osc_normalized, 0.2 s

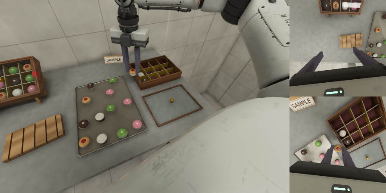R 525 -235 96, 0 1 -100, -76 -65 0, 35. L 484 290 202, 0 0 -100, 0 -100 0, 128. Head -33 49. Camera 135 -43 410, 55 -36 -76, -55 -84 0

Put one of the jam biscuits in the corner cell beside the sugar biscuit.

[0.255, -0.211, -0.038, 0.000, -0.002, -0.072, 0.47, 0.000, 0.000, 0.000, 0.000, 0.000, 0.000, -1.00, 0.000, 0.000]
